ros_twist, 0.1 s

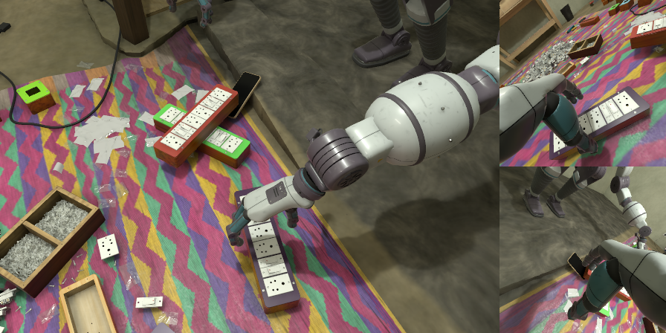R 654 -278 247, 0 0 -100, -50 87 0, 103, tips 21 -4 153, 30 119 155, 6 119 155. L 766 371 100, 0 0 -100, -97 24 0, 103, tips 21 4 153, 30 -119 155, 6 -119 155. Camera 996 713 824, -30 -55 -78, -88 47 1

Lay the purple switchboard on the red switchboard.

right_twist: {linear: {x: 0.000, y: -0.001, z: 0.000}, angular: {x: 0.00, y: 0.00, z: 0.00}}
right_gripper: {position: 0.102}
right_thumb: {thumb_x: 0.000, thumb_y: 0.000, thumb_z: 0.000}
right_index: {index_x: 0.000, index_y: 0.000, index_z: 0.000}
right_middle: {middle_x: 0.000, middle_y: 0.000, middle_z: 0.000}
left_twist: {linear: {x: 0.001, y: -0.002, z: -0.061}, angular: {x: 0.00, y: 0.00, z: 0.00}}
left_gripper: {position: 0.100}
left_thumb: {thumb_x: -0.001, thumb_y: -0.019, thumb_z: 0.000}
left_index: {index_x: 0.000, index_y: 0.019, index_z: 0.000}
left_middle: {middle_x: 0.000, middle_y: 0.022, middle_z: 0.000}
